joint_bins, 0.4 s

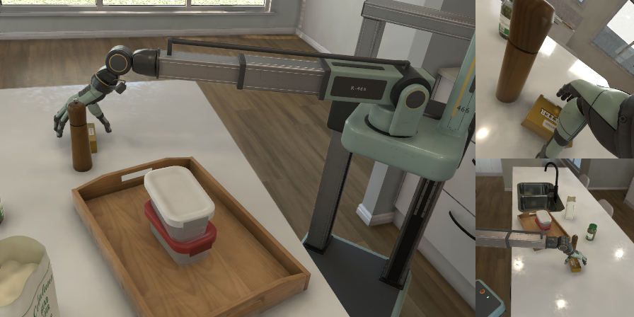R joints 55 92 214 200 9 -57 -16, 602 -732 44, 0 1 -100, 74 -67 -1, 96, tips 15 -19 120, 21 112 120, 4 113 122, -13 113 118. Torso joints 651. Camera 1397 144 722, -76 -37 -54, -49 87 10

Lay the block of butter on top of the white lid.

128 126 128 128 128 130 128 255 128 128 128 128 128 128 128 128 128 128 128 128 128
